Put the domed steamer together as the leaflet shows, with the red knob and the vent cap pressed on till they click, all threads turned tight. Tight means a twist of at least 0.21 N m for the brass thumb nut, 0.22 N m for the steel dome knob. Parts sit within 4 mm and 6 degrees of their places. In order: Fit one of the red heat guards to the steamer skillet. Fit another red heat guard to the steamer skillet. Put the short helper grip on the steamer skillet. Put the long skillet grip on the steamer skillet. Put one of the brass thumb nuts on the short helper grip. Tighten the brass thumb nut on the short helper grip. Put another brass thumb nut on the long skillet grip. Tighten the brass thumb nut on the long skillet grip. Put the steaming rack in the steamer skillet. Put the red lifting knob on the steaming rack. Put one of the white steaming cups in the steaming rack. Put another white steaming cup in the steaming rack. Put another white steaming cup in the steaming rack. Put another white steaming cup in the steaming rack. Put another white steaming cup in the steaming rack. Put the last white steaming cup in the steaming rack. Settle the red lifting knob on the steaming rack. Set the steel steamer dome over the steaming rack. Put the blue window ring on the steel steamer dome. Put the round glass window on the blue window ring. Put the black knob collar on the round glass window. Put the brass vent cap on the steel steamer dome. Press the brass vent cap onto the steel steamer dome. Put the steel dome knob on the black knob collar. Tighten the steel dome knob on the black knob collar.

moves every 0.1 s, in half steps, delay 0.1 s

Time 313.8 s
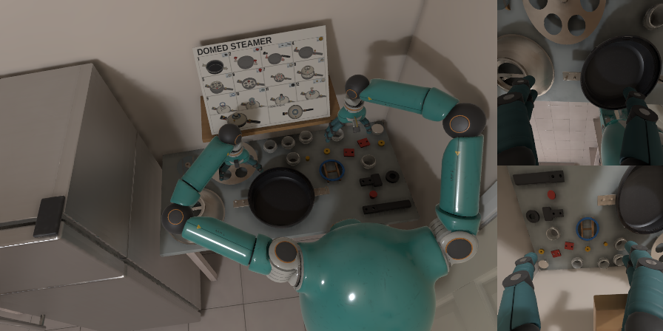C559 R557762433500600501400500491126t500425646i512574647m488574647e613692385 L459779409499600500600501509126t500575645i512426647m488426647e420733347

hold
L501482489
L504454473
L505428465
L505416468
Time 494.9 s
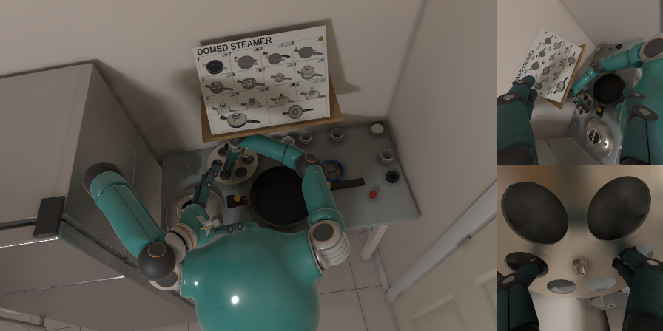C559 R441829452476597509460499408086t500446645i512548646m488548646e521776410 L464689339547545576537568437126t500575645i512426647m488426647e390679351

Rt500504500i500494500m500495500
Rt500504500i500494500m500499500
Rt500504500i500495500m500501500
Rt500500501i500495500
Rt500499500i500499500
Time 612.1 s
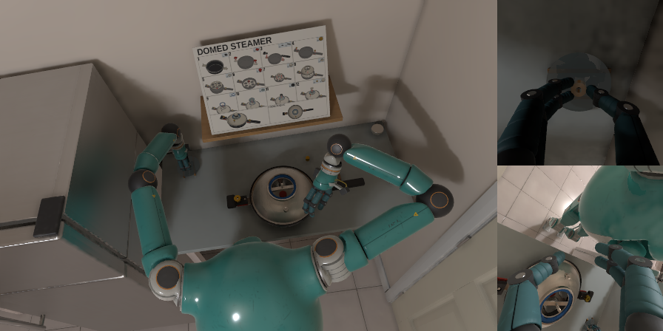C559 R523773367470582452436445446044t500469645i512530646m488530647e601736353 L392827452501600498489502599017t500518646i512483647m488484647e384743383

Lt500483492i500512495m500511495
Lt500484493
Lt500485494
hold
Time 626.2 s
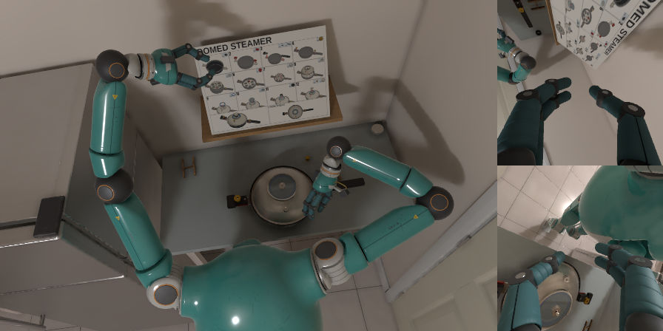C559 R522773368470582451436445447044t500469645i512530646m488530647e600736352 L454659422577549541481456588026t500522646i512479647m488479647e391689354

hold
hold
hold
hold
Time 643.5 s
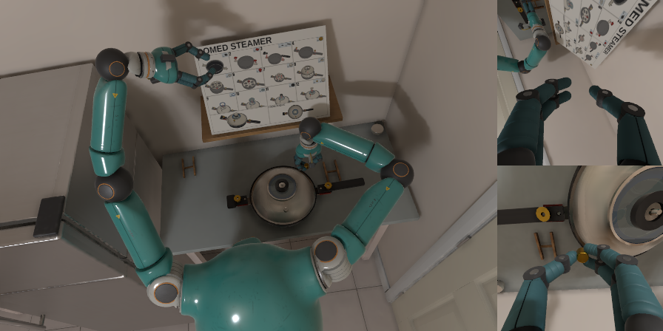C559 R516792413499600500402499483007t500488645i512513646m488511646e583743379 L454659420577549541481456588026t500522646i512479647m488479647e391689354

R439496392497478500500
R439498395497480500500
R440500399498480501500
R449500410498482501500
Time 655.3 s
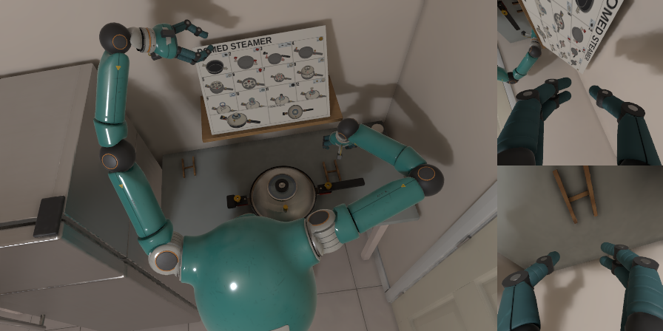C559 R558805453498593536403490521061t500460646i512538647m488538646e600739371 L451659442577549541481456588026t500522646i512479647m488479647e389689376

R573520559462520497500e472538577
R572520561465520498500e466538579
R578524563478522498500
R585522565492524496500
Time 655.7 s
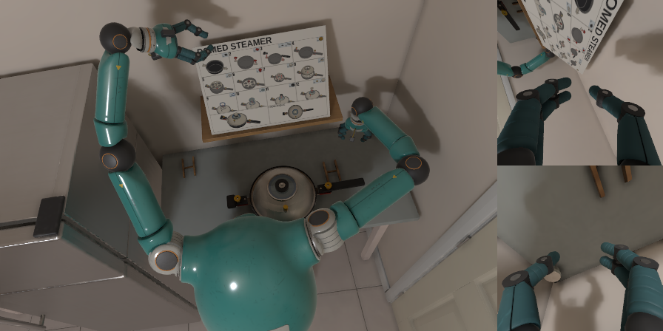C559 R576810466503599513408498538061t500460646i512538647m488538646e594747386 L451659442577549541481456588026t500522646i512479647m488479647e389689376

R590524564500526497500
R587524564505524496500
R579524560505522496500
R568530553505520496500
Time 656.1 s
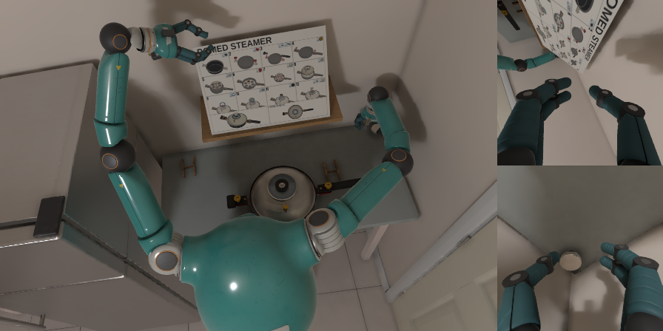C559 R595815479507599513416499554061t500460646i512538647m488538646e586754397 L452659442577549541481456588026t500522646i512479647m488479647e389689376

R550540540505518496500
R531538526505514496500
R513520513
hold
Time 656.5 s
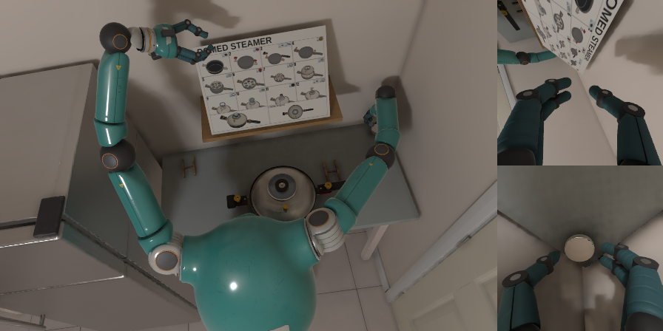C559 R603822485509599514422498562061t500460646i512538647m488538646e578759405 L452659442577549541481456588026t500522646i512479647m488479647e389689376

hold
hold
R503512500
R503524500500502500500
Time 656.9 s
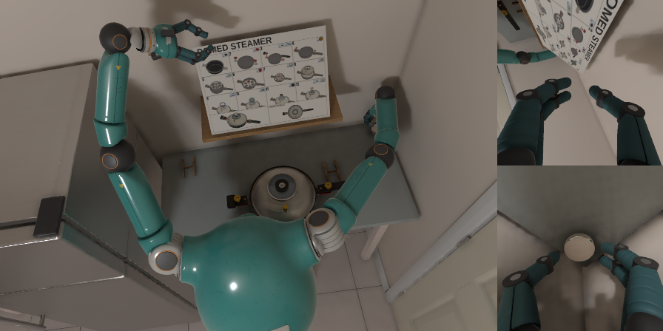C559 R603823485510598514422499562061t500460646i512538647m488538646e578760405 L451659442577549541481456588026t500522646i512479647m488479647e389689376

R501528502
R500522500
hold
R500502500
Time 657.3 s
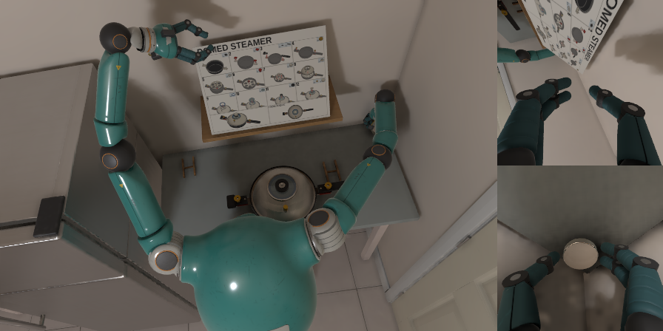C559 R603827485510599514422499563061t500460646i512538647m488538646e577762405 L452659442577549541481456588026t500522646i512479647m488479647e389689376

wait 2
Rt500504500i500496500m500496500
R500500500t500505500i500495500m500495500
Rt500505500i500495500
Rt500505500i500495500m500495500
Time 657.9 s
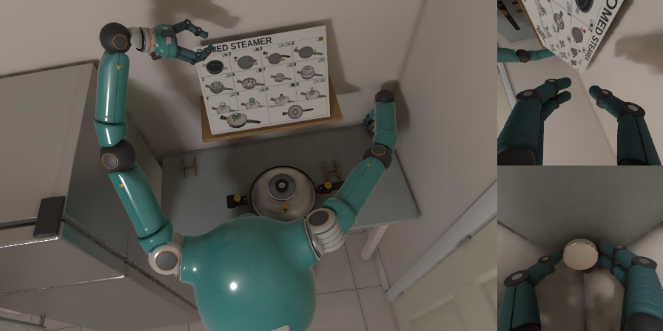C559 R603827485510599514422499563052t500465646i512534647m488534646e577762405 L452659442577549541481456588026t500522646i512479647m488479647e389689376

Rt500505500i500495500m500495500
Rt500505500i500495500m500495500
Rt500505500i500495500m500495500
Rt500503500i500498500m500499500
Rt500509498i500493499m500494499
Rt500515495i500489497m500489497
Rt500517495i500487497m500487497
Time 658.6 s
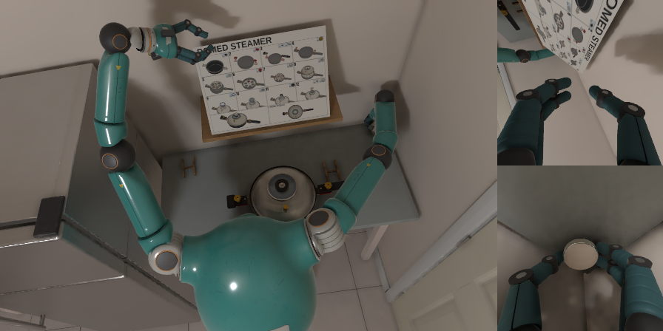C559 R603827485510599514422499563044t500469646i512530647m488530647e577762405 L452659442577549541481456588026t500522646i512479647m488479647e389689376

Rt500518495i500486496m500486497
Rt500517495
hold
Ri500486497
R497496500500498500500
R485478491500494500500
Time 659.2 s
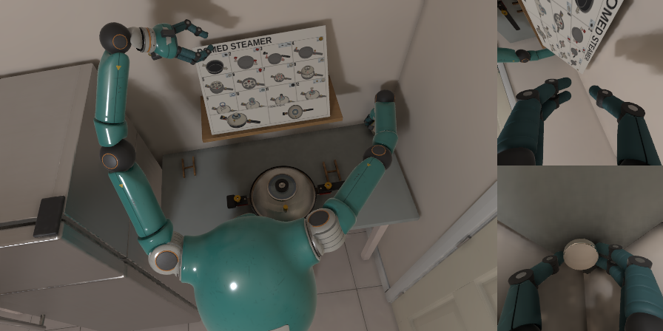C559 R603827485510599514422499562043t500470645i512530647m488529646e577762405 L452659442577549541481456588026t500522646i512479647m488479647e389689376

R471458477500484500500
R454456462500458500500
R440464451498430501500
R433472446498416501500
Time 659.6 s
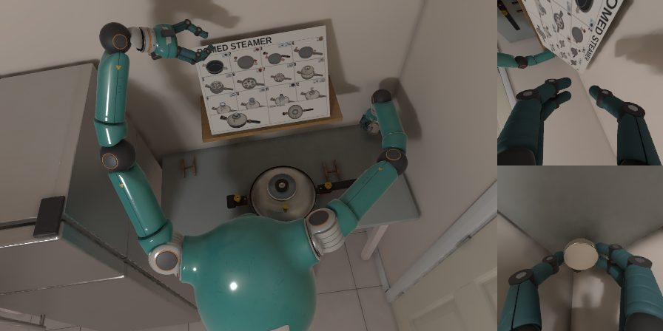C559 R592818476504598517404499528043t500470645i512530647m488529646e589755394 L452659442577549541481456588026t500522646i512479647m488479647e389689376

R429474447500412503500
R429474447500410503500
R429474447500410503500
R429474447498410501500
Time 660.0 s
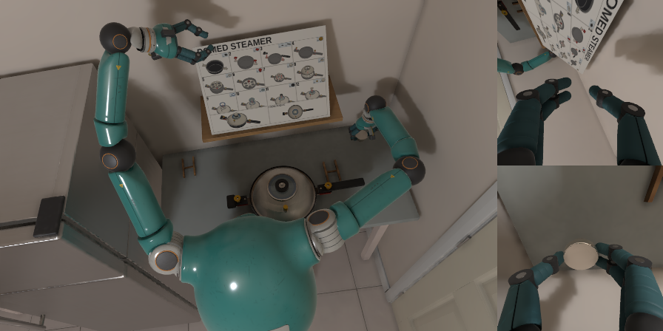C559 R578813466494598516405499470043t500470645i512530647m488529646e596749383 L452659442577549541481456588026t500522646i512479647m488479647e389689376

R427472448498410501500
R427472448500410503500
R430474448501414502500e504480486
R436476449517418499500
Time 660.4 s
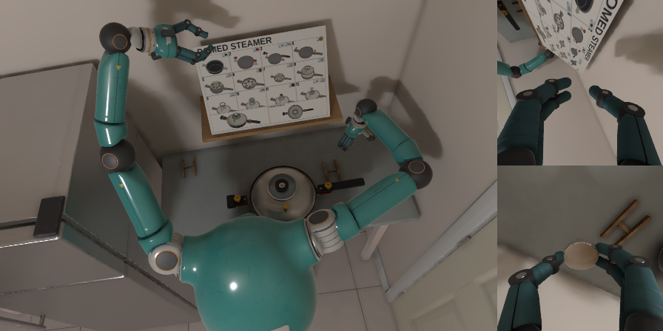C559 R562807454486598510444500417043t500470645i512530647m488529646e597745379 L452659442577549541481456588026t500522646i512479647m488479647e389689376

R441476452533426499500
R443480451536428497500
R438478452532426492500
R434476453517422486500
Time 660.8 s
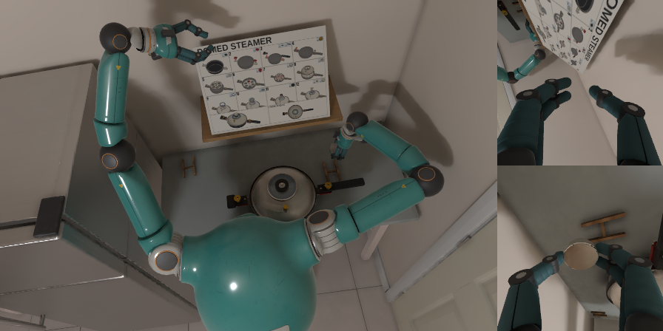C559 R548802444480595524498524403043t500470645i512530647m488529646e601738368 L452659442577549541481456588026t500522646i512479647m488479647e389689376

R431474453502418480500
R428474452494416479500
R430474451489418480500
R430472451488418482500e471516567
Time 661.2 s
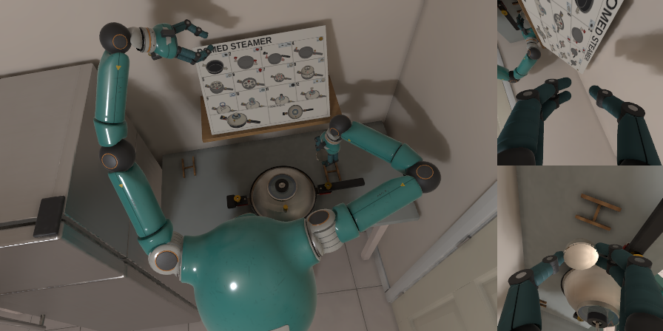C559 R533797433484598511559518421043t500470645i512530647m488529646e598741377 L452659442577549541481456588026t500522646i512479647m488479647e389689376

R431474453487418484500
R429474449487418487500
R429474449487418487500
R430474451485418491500
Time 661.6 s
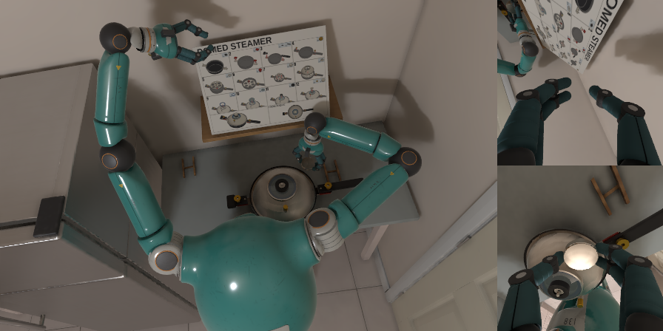C559 R516790420497600493598502478043t500470645i512530647m488529646e588745394 L452659442577549541481456588026t500522646i512479647m488479647e389689376

R430476451482416494500
R430474451485416494500e422484565
R429474449490416498500e422458553
R437476453494426499500e430460541
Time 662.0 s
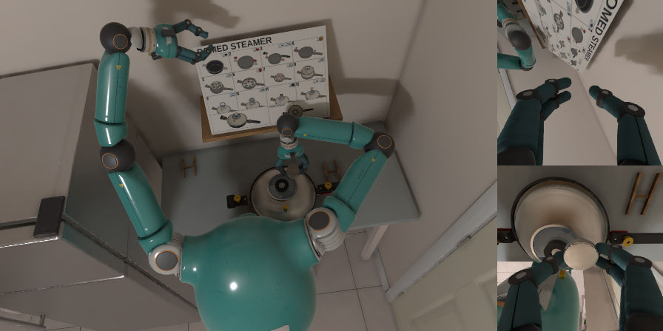C559 R502786411507599486594498534043t500470645i512530647m488529646e571741408 L452659442577549541481456588026t500522646i512479647m488479647e389689376

R450482460496440501500e444464527
R470488478498464501500e466470512
R489496493501488502500
hold
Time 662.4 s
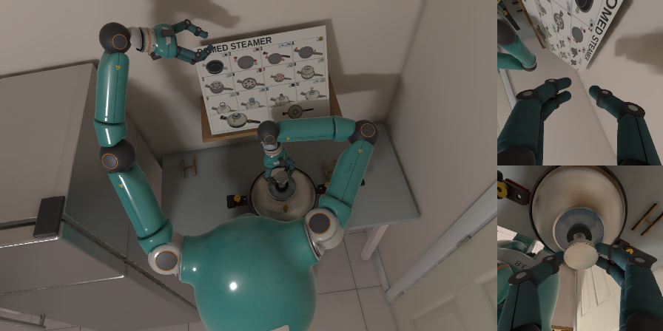C559 R495783405512599487580498560043t500470645i512530647m488529646e563736412 L451659442577549541481456588026t500522646i512479647m488479647e389689376

hold
R500520500503500500500
R499538498506500501500
R499528498
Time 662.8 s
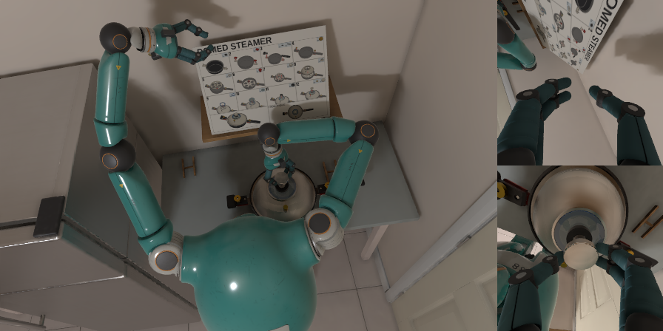C559 R495787405511599489580497560043t500470645i512530647m488529646e563738413 L451659442577549541481456588026t500522646i512479647m488479647e389689376

R500510500501500502500
hold
hold
hold
R500504500
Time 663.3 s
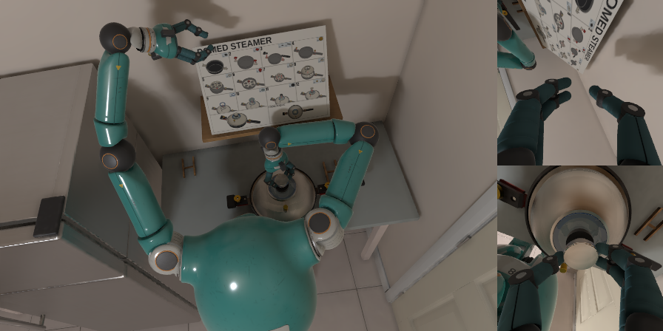C559 R495789405510599490580498560043t500470645i512530647m488529646e563739412 L451659442577549541481456588026t500522646i512479647m488479647e389689376

R500508500
R502510499
R502512499
hold
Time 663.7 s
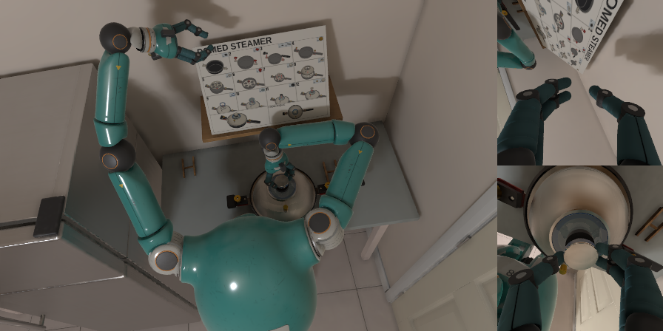C559 R495791405510599490580498560043t500470645i512530647m488529646e564740413 L451659442577549541481456588026t500522646i512479647m488479647e389689376

R500500500
hold
hold
hold
hold
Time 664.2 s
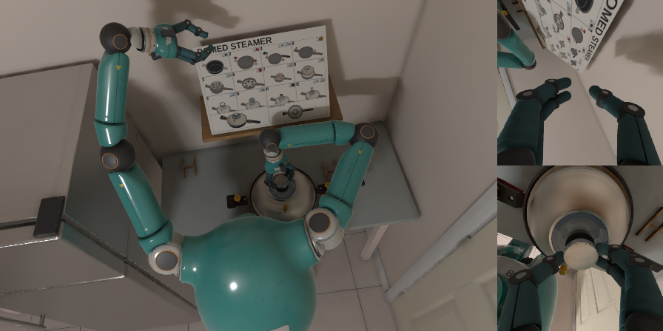C559 R495791405511599490580498560043t500470645i512530647m488529646e564740413 L451659442577549541481456588026t500522646i512479647m488479647e389689376

hold
R501500502500548500500
R501500502502596499500t500519495i500484496m500485496
R501500502500612497500m500484496
R503500500499614498500e534484475
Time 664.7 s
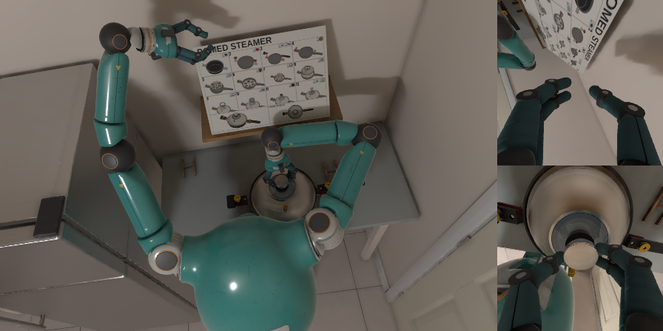C559 R495791405505599487598497518042t500470645i512530647m488529646e568739410 L451659442577549541481456588026t500522646i512479647m488479647e389689376

R503500500500612500500
R503500500502614499500
R503500500500614497500
R503500497500614497500e526476472
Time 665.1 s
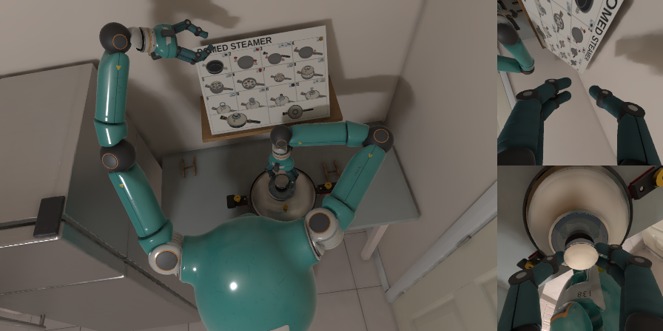C559 R496791405492599488578498437042t500470645i512530647m488529646e575735404 L452659442577549541481456588026t500522646i512479647m488479647e389689376

R503500497499614498500
R500502497499614498500
R500502497499614498500
R500500497499614498500
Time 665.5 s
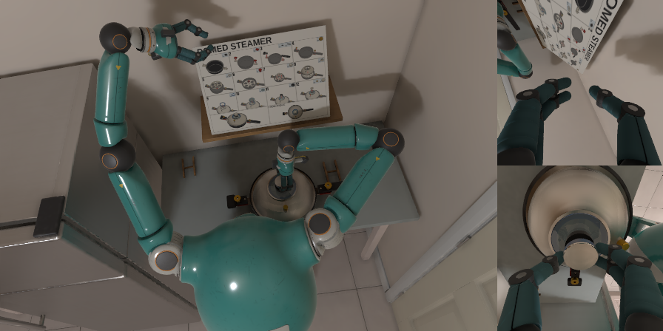C559 R496791405485599498503498400042t500470645i512530647m488529646e579731399 L452659442577549541481456588026t500522646i512479647m488479647e389689376

R500500497499614498500e496480495
R497502497499614498500
R497502497499614498500
R497500497499606498500e474478513
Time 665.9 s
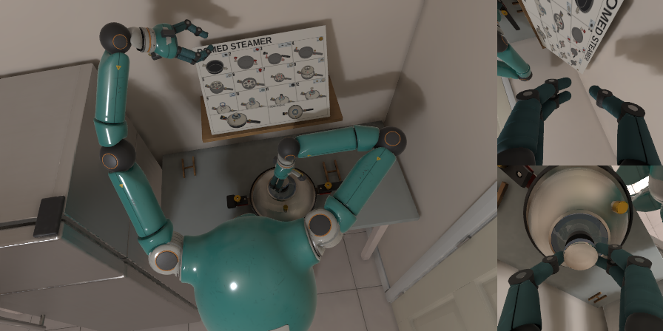C559 R496791405489599511419498441042t500470645i512530647m488529646e577727399 L452659442577549541481456588026t500522646i512479647m488479647e389689376

R499502498499566498500
hold
hold
hold
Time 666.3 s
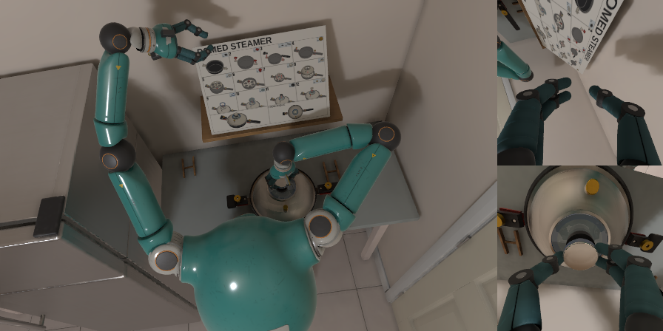C559 R496791405493599513406498466042t500470645i512529647m488529646e574725400 L452659442577549541481456588026t500522646i512479647m488479647e389689376

R500502500500498500500t500515496i500488497m500488497
R500502500500494500500t500505499i500496499m500496499
R500504500500492500500t500499500i500501500m500501500
R500504500500484500500t500498500i500502500m500502500
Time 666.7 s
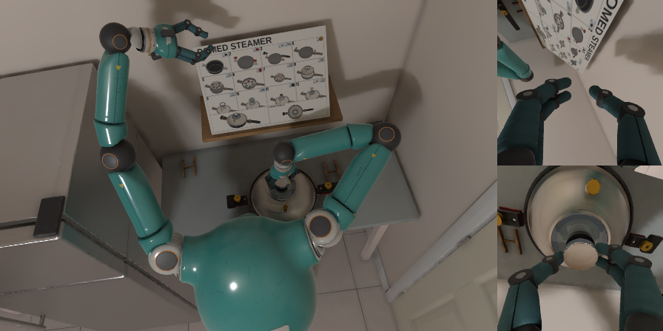C559 R496791405493599513407498462045t500468645i512531647m488530646e574725400 L452659442577549541481456588026t500522646i512479647m488479647e389689376

R501502502496448498500t500497500i500503500m500503500
R503500503493410495500t500496500i500504500m500504500
R501498504492392493500t500496500i500505500m500506500e503510503
R500498503495388494500i500503500m500504500
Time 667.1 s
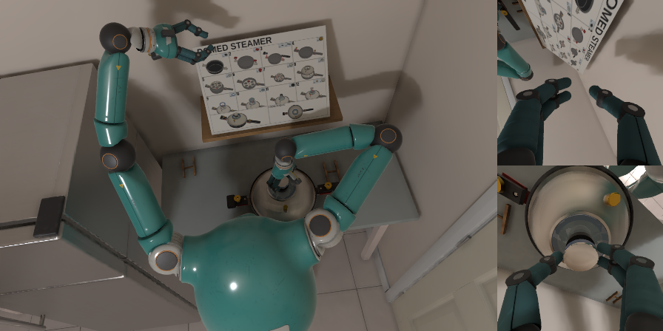C559 R496791405492600505441499419052t500464645i512534647m488534646e576728400 L452659442577549541481456588026t500522646i512479647m488479647e389689376

R497498503498390491500
R497498500501390492500
R497498500501390492500
R498498501502388493500e480508516
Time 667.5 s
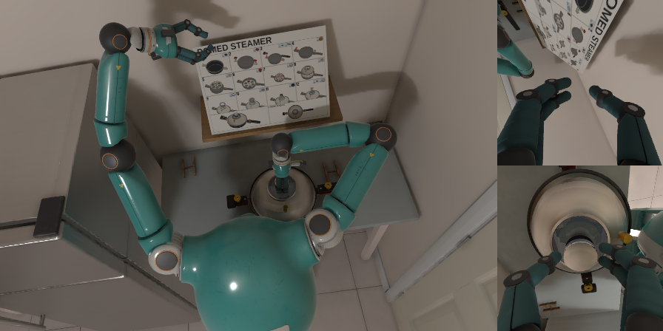C559 R496790405498600499530500405056t500463645i512536647m488536646e572731405 L452659442577549541481456588026t500522646i512479647m488479647e389689376

R500500500502390496500
R500500500502390499500
R499502498498390501500
R500500500500388503500e503512503
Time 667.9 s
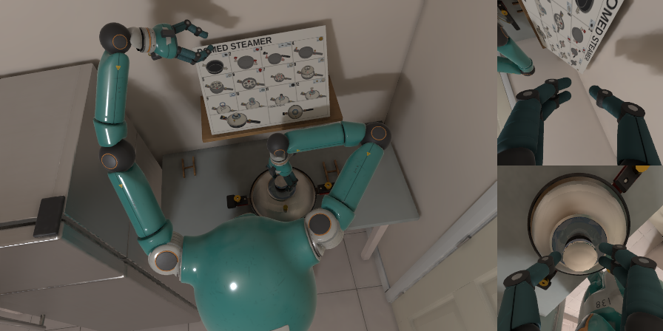C559 R496790405500600500586499449056t500463645i512536647m488536646e570734407 L451659442577549541481456588026t500522646i512479647m488479647e389689376

R500500500500390503500
R500500500500390503500
R500500500500390503500e498516504
R502500499500390500500
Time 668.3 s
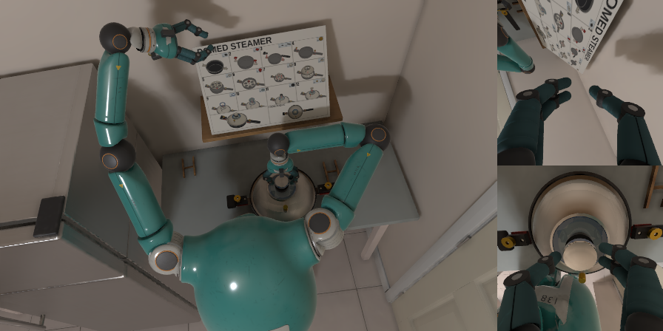C559 R496790405500600500592500540056t500463645i512536647m488536646e570737408 L452659442577549541481456588026t500522646i512479647m488479647e389689376

R502500499500390500500
R499500498500390503500e498514504
R500500500500390503500
R500500500498390501500
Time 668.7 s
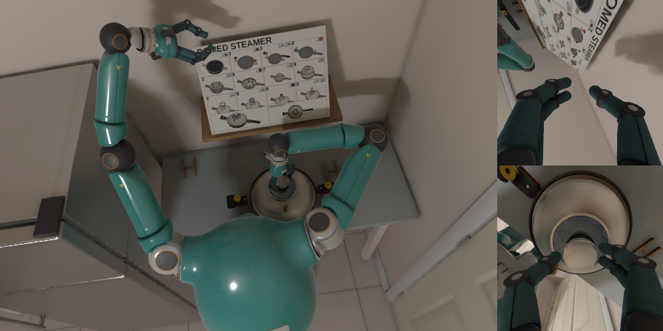C559 R496790405500600500542500591056t500463645i512536647m488536646e570740409 L451659442577549541481456588026t500522646i512479647m488479647e389689376

R500502500500390500500e497516505
R500502500501390502500
R500500500500390503500
R503500500498390501500e498518504
